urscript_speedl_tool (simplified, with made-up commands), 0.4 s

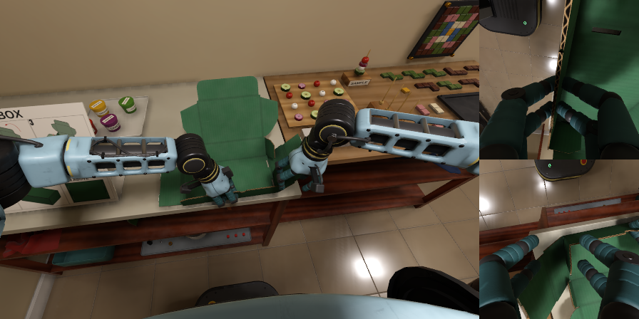R 145 491 278, -14 99 1, -99 -14 0, 47, tips 19 -32 131, 19 32 131, -19 32 131, -19 -32 131. L -32 559 271, 32 95 3, -25 6 97, 0, tips 18 8 127, 19 -4 129, -19 -10 128, -19 2 129. Base. Head -7 55. Camera 604, 0 81 58, 100 0 0

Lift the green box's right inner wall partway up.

right: speedl(in_tool([0.003, 0.041, 0.016, -0.12, -0.05, -0.94]), a=5)
right: rq_move(146)
right: set_thumb([0.000, 0.000, 0.000])
right: set_index([0.000, 0.000, 0.000])
right: set_middle([0.000, 0.000, 0.000])
right: set_ring([0.000, 0.000, 0.000])
left: speedl(in_tool([0.000, 0.000, 0.000, 0.00, 0.00, 0.00]), a=5)
left: rq_move(255)
left: set_thumb([0.000, 0.000, 0.000])
left: set_index([0.000, 0.000, 0.000])
left: set_middle([0.000, 0.000, 0.000])
left: set_ring([0.000, 0.000, 0.000])
set_base([0.000, 0.000, 0.000])
set_head([0.00, 0.00])
